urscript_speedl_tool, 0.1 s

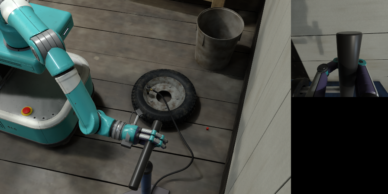R 50 914 458, 94 2 -33, 2 -100 0, 0, tips 0 7 117, 10 6 122, -10 6 123. Camera 1482, 0 82 57, 100 0 0

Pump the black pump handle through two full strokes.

speedl(in_tool([-0.001, 0.000, 0.000, 0.00, 0.00, 0.00]), a=5)
rq_move(254)
set_thumb([0.000, -0.065, 0.037])
set_index([0.000, 0.055, 0.037])
set_middle([0.000, 0.054, 0.036])
